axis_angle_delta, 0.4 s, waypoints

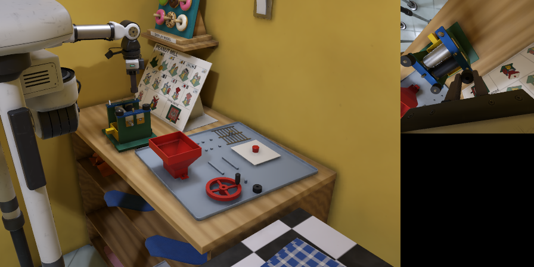R 679 310 181, 0 0 -100, 52 85 0, 26. Base. Camera -77 -887 693, 61 65 -46, 73 -68 1

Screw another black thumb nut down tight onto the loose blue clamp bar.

position: -0.1 -0.1 -1.6; gripper: 0.0
base: 0.0 0.0 0.0
